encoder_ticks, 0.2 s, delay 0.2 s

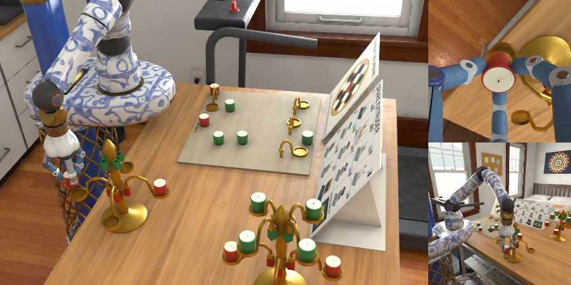R joints 49 44 -49 98 38 57 -125, 111 -477 155, -1 1 -100, 98 22 -1, 32, tips 0 -25 146, 20 12 146, -20 11 146. Torso joints 575. Base. Camera 833 -1457 1050, -24 78 -58, 97 25 -6
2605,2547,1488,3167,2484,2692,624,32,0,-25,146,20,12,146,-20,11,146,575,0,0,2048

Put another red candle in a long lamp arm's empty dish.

2601,2559,1503,3171,2495,2670,623,17,0,-17,143,10,6,141,-10,6,142,575,0,0,2048
